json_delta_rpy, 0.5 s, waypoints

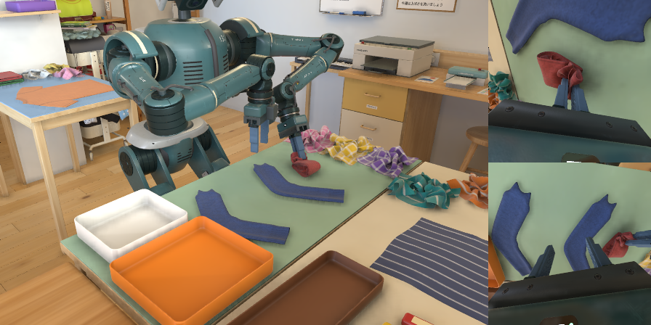R 348 -24 131, 0 0 -100, -33 94 0, 61. L 357 161 32, 49 -17 -85, -81 27 -52, 8. Base. Camera 1040 -816 565, -62 66 -42, 73 69 -1

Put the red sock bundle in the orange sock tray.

{"left": {"position": {"x": 0.3, "y": 0.0, "z": -1.5}, "rotation": {"roll": 0.0, "pitch": -0.1, "yaw": -0.1}, "grip": 0.25}, "base": {"forward": -0.2, "left": -0.2, "turn_left": 0.0}}
